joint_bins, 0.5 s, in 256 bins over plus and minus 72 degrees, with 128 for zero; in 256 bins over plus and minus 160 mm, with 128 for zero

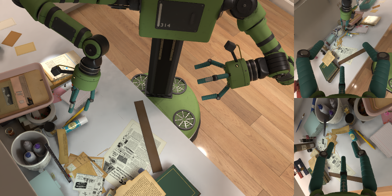R joints -49 113 47 137 -113 83 123, 429 -321 161, 41 -30 -86, -77 -62 -16, 53. L joints 37 46 -14 130 -75 69 -19, 392 62 303, 14 -93 -34, -99 -15 0, 102. Torso joints 637. Camera 907 -107 1024, -52 2 -85, -6 100 6

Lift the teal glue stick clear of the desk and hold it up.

111 154 118 116 127 128 181 133 128 128 128 128 128 128 128 255 128
